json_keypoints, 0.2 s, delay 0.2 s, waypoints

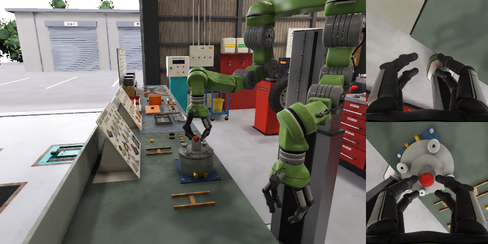R 479 -136 161, 0 0 -100, 63 -78 0, 34, tips 19 -25 147, 18 25 146, -18 25 146, -18 -25 146. L 514 354 100, -1 0 -100, 18 -98 0, 37, tips 19 27 146, 18 -26 147, -18 -26 147, -18 27 146. Base. Camera 1040 719 519, -48 -83 -28, -87 50 -1
{"right": {"points": [479.2, -136.2, 280.9, 462.1, -115.3, 160.9, 496.3, -157.2, 160.9], "thumb": [18.8, -25.2, 146.6], "index": [18.4, 24.9, 146.4], "middle": [-18.4, 24.9, 146.2], "ring": [-18.4, -25.3, 146.0]}, "left": {"points": [514.9, 354.7, 219.7, 519.2, 326.2, 99.8, 509.1, 382.5, 99.7], "thumb": [18.6, 27.0, 146.4], "index": [18.4, -26.3, 146.7], "middle": [-18.4, -26.5, 146.5], "ring": [-18.4, 26.7, 146.3]}, "base": [0.0, 0.0, 0.000]}

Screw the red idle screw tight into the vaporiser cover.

{"right": {"points": [479.6, -136.6, 280.5, 464.5, -118.2, 160.5, 494.6, -155.1, 160.5], "thumb": [18.8, -20.2, 146.5], "index": [18.4, 20.9, 146.4], "middle": [-18.4, 19.9, 146.2], "ring": [-18.4, -21.3, 146.0]}, "left": {"points": [514.8, 354.8, 219.8, 519.2, 326.0, 99.8, 508.9, 382.7, 99.7], "thumb": [18.7, 26.8, 146.4], "index": [18.4, -26.9, 146.5], "middle": [-18.4, -25.6, 146.6], "ring": [-18.4, 26.8, 146.2]}, "base": [0.1, -0.2, 0.000]}
